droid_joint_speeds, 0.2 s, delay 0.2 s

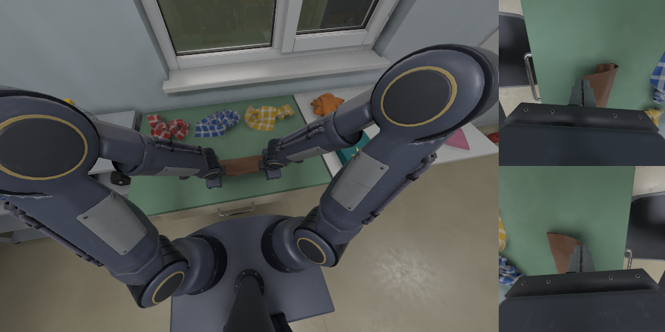R joints -30 21 -14 137 -60 22 -18, 350 -145 823, 28 -1 -96, -96 2 -28, 2. L joints -45 30 -14 131 -50 24 -14, 352 65 824, 28 0 -96, 96 -2 28, 2. Torso joints 436. Base. Head -10 60. Camera 37 -12 1432, 49 -9 -87, -18 -98 0

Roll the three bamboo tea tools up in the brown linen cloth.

[-0.15, 0.22, -0.24, 0.02, -0.39, -0.23, 0.42, 0.97, -0.10, 0.19, -0.17, 0.02, -0.18, -0.22, 0.22, 0.97, 0.000, 0.000, 0.000, 0.00, 0.00, 0.00]
